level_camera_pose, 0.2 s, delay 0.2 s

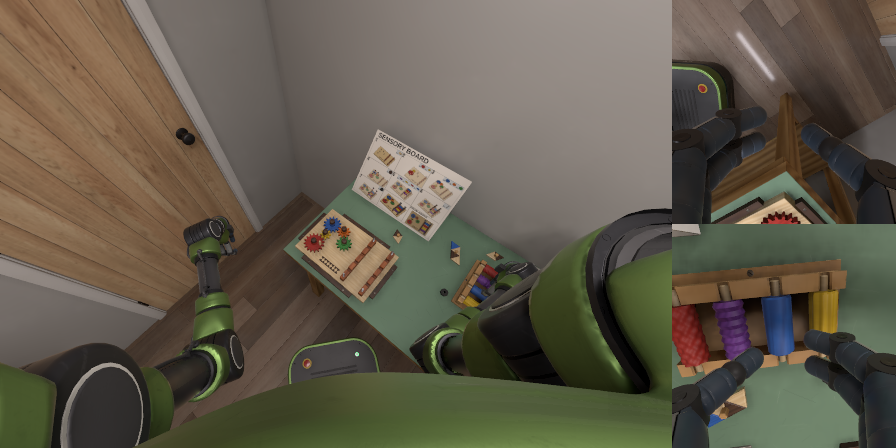R 541 915 251, -6 100 -6, -64 -8 -76, 32, tips 0 -25 145, 12 24 147, -12 24 147. L -385 889 404, 0 100 0, -13 0 99, 27, tips 0 22 145, 12 -22 146, -12 -22 146. Base. Camera 1025, 0 87 48, 100 0 0
R635729313494600494436492424032t500500500i500500500m500500500 L404722351500600500487500599027t500500500i500500500m500500500 B500500500

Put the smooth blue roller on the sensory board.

R635734313495600495436493424032i500501501m500501500 L404727351500600500487500599027i500501500
